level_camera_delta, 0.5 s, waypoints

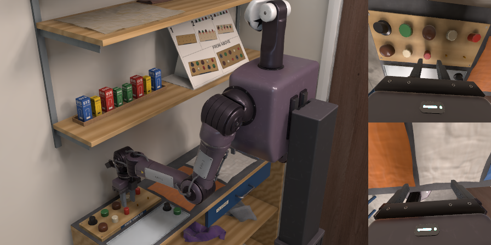R 176 1044 1708, 0 100 0, 65 0 76, 110. L -237 1070 1418, 0 100 0, 64 0 77, 36. Base. Camera 1966, -1 45 89, 100 1 0

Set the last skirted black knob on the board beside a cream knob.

R500500500 L642507536500500500500 B500500500
